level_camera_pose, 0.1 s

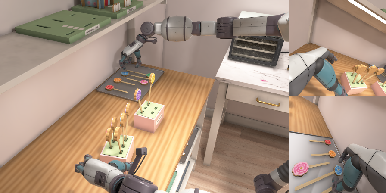R -65 724 1491, -2 100 1, -92 -1 -39, 36, tips 22 19 143, 23 97 144, 9 54 93. L -92 624 603, 11 57 81, 99 0 -13, 119, tips 21 14 152, 30 -130 154, 6 -130 154. Base. Camera 786, 2 53 85, 100 -3 0
R484681623498600501408499461036t500500500i500500500m500500500 L477656401511557581599500487119t500500500i500500500m500500500 B500500500

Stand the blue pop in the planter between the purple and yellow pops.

R481684623499600500407499463036t500501500
